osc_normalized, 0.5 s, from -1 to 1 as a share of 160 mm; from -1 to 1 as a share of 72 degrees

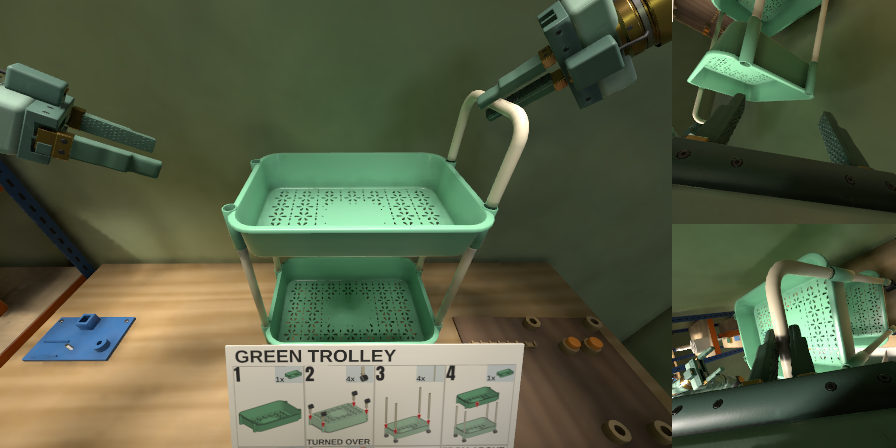R 518 -214 1334, 40 62 -68, 0 -74 -67, 14. L 454 244 1290, 45 -68 -58, 83 55 0, 84. Base. Head 0 38. Camera 142 0 1418, 79 0 -61, 0 -100 0

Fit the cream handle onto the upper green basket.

[0.002, 0.000, -0.044, 0.000, 0.000, 0.000, 1.00, 0.000, 0.000, 0.000, 0.000, 0.000, 0.000, -0.53, 0.000, 0.000, 0.000, 0.000, 0.000]
